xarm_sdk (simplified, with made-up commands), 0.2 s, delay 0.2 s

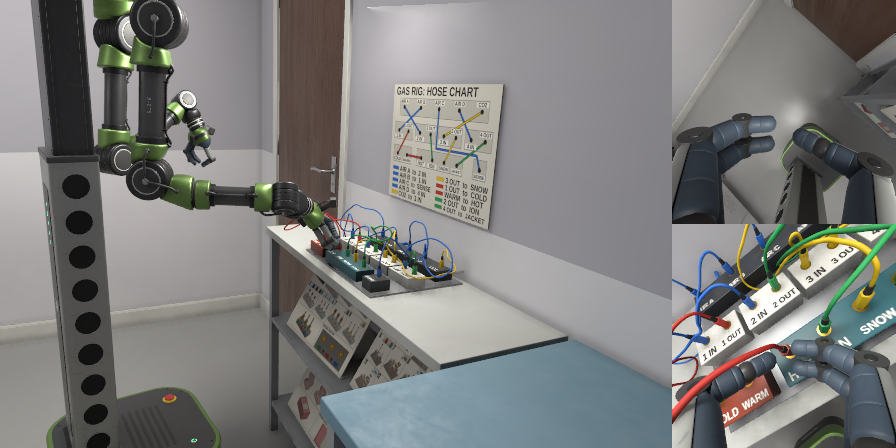R 531 -343 914, 64 -20 -74, -55 -79 -26, 14, tips 0 -16 130, 12 15 131, -12 15 131. L 358 341 1058, 11 33 -94, 48 -84 -24, 16, tips 0 17 130, 12 -16 131, -12 -16 130. Base. Camera -287 -1556 1334, 54 81 -24, 84 -55 3
right.set_servo_cartesian([530.9, -342.8, 913.6, -160.8, -38.3, -46.9])
right.set_gripper_position(97)
right.move_thumb(0.0, -16.2, 129.9)
right.move_index(11.5, 15.1, 130.7)
right.move_middle(-11.5, 15.5, 130.7)
left.set_servo_cartesian([358.2, 341.3, 1057.8, -165.6, -14.4, 26.3])
left.set_gripper_position(108)
left.move_thumb(0.0, 17.1, 129.8)
left.move_index(11.5, -16.0, 130.7)
left.move_middle(-11.5, -16.1, 130.5)
base.move(0.0, 0.0, 0.0)

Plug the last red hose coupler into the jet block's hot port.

right.set_servo_cartesian([538.1, -343.8, 912.5, -160.2, -39.0, -47.4])
right.set_gripper_position(95)
right.move_thumb(0.0, -16.5, 130.0)
right.move_index(11.5, 15.2, 131.0)
right.move_middle(-11.5, 15.9, 130.6)
left.set_servo_cartesian([358.5, 341.0, 1057.6, -165.6, -14.4, 26.3])
left.set_gripper_position(109)
left.move_thumb(0.0, 17.6, 130.0)
left.move_index(11.5, -15.5, 131.1)
left.move_middle(-11.5, -15.3, 130.9)
base.move(0.0, 0.1, 0.0)
